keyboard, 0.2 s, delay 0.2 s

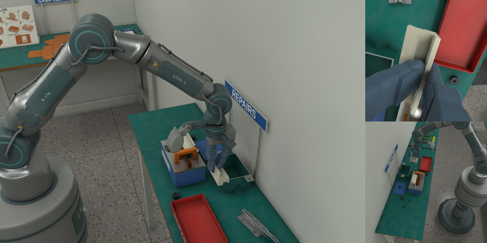R 74 728 883, -4 100 0, -96 -4 -29, 5. Base. Camera 898, -2 53 85, 100 3 0

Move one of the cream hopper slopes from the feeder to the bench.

> a1 f46 x5
